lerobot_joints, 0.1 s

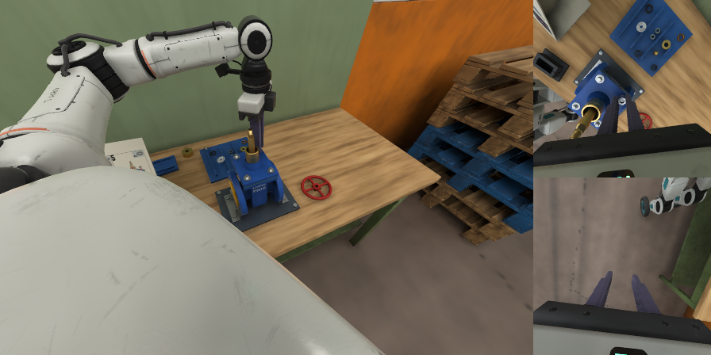R joints -8 125 0 72 125 -92 9, 382 -588 1128, 0 0 -100, 40 92 0, 45. L joints 99 65 -90 104 96 -97 -25, 437 343 993, -1 0 -100, 90 43 0, 16. Torso joints 365. Base. Head 40 49. Camera 130 50 1331, 50 43 -75, 64 -76 0
{"right_j1.pos": -8.3, "right_j2.pos": 124.7, "right_j3.pos": 0.4, "right_j4.pos": 71.7, "right_j5.pos": 125.4, "right_j6.pos": -92.4, "right_j7.pos": 8.9, "right_grip.pos": 35, "left_j1.pos": 99.3, "left_j2.pos": 65.3, "left_j3.pos": -90.2, "left_j4.pos": 104.1, "left_j5.pos": 95.8, "left_j6.pos": -97.5, "left_j7.pos": -25.2, "left_grip.pos": 13, "t1.pos": 364.6, "forward.pos": 0.0, "left.pos": 0.0, "turn_left.pos": 0.0, "pan.pos": 40.1, "tilt.pos": 48.7}

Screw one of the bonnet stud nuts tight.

{"right_j1.pos": -8.3, "right_j2.pos": 124.7, "right_j3.pos": 0.4, "right_j4.pos": 71.7, "right_j5.pos": 125.4, "right_j6.pos": -92.4, "right_j7.pos": 8.9, "right_grip.pos": 35, "left_j1.pos": 98.5, "left_j2.pos": 65.3, "left_j3.pos": -89.1, "left_j4.pos": 104.3, "left_j5.pos": 95.4, "left_j6.pos": -97.9, "left_j7.pos": -51.4, "left_grip.pos": 9, "t1.pos": 364.3, "forward.pos": 0.0, "left.pos": 0.0, "turn_left.pos": 0.0, "pan.pos": 40.1, "tilt.pos": 48.7}
